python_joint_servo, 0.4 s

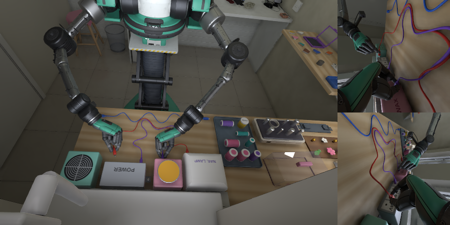R joints 66 42 -69 76 101 -38 -98, 645 -128 68, 64 9 -76, -14 99 0, 0, tips 11 38 124, 16 57 125, 7 45 63, -11 43 56, -22 42 51. L joints 77 36 -93 74 105 -20 -90, 652 74 37, 68 -5 -73, 8 100 1, 0, tips 17 -36 123, 16 -57 125, 7 -45 63, -10 -43 56, -22 -41 51. Torso joints 229. Base. Camera 934 36 730, -59 7 -80, 0 100 9
right.servo_j([1.152, 0.727, -1.213, 1.334, 1.760, -0.662, -1.715])
right.gripper.move(0.000)
right.move_thumb(0.011, 0.038, 0.124)
right.move_index(0.016, 0.057, 0.125)
right.move_middle(0.007, 0.045, 0.063)
right.move_ring(-0.011, 0.043, 0.056)
right.move_little(-0.022, 0.042, 0.051)
left.servo_j([1.349, 0.622, -1.624, 1.292, 1.833, -0.341, -1.576])
left.gripper.move(0.000)
left.move_thumb(0.017, -0.036, 0.123)
left.move_index(0.016, -0.057, 0.125)
left.move_middle(0.007, -0.045, 0.063)
left.move_ring(-0.010, -0.043, 0.056)
left.move_little(-0.022, -0.041, 0.051)
torso.move(0.229)
base.move(0.000, 0.000, 0.000)

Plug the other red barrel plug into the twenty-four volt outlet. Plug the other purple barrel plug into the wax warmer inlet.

right.servo_j([1.154, 0.721, -1.212, 1.323, 1.764, -0.666, -1.721])
right.move_thumb(0.021, 0.070, 0.108)
right.move_index(0.022, 0.027, 0.108)
right.move_ring(-0.011, 0.043, 0.055)
right.move_little(-0.022, 0.041, 0.051)
left.servo_j([1.322, 0.594, -1.583, 1.228, 1.896, -0.351, -1.685])
left.move_thumb(0.018, -0.065, 0.110)
left.move_index(0.022, -0.027, 0.109)
left.move_ring(-0.011, -0.042, 0.056)
left.move_little(-0.021, -0.041, 0.052)
